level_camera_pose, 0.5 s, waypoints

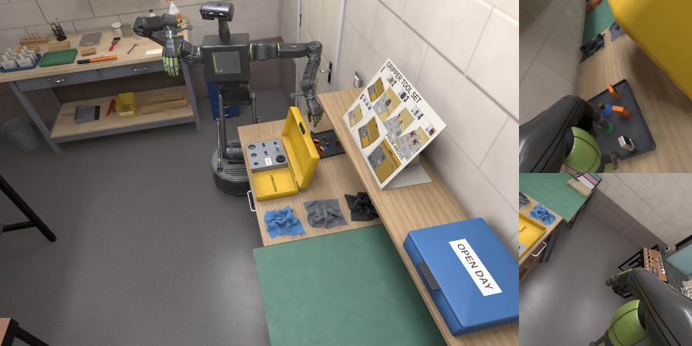R -473 892 1601, 0 100 0, 0 0 -100, 96, tips 15 -12 123, 21 106 124, 4 106 125, -13 107 122, -28 104 102. L 240 1283 1588, 0 100 0, -43 0 90, 23, tips 15 -20 125, 15 -73 126, 6 -43 74, -10 -40 66, -21 -39 59. Base. Camera 1397, -4 73 68, 100 6 0
R382723650500600500500500400096t500500500i500500500m500500500r500500500l500500500 L560821647500600500457500590023t500500500i500500500m500500500r500500500l500500500 B500500500

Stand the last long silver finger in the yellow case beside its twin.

L561835645500600500457500590023m499499500
